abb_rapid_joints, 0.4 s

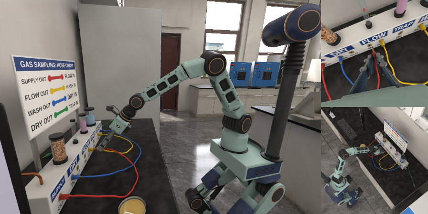R joints -16 32 -26 95 18 18 -3, 711 -79 93, 60 -16 -78, -25 -97 1, 14. Torso joints 213. Base. Camera 619 618 456, -26 -93 -25, -96 26 2
MoveAbsJ [-15.6,31.9,-26.2,95.2,17.6,18.3,-3.0], vmax, fine, tool0;
g_MoveTo 13.6;
Set_torso [213.2];
Set_base [0.0,0.0,0.0];

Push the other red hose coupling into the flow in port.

MoveAbsJ [-2.6,35.8,-12.0,91.4,20.8,15.6,-15.9], vmax, fine, tool0;
g_MoveTo 0.0;
Set_base [-0.1,0.0,0.0];
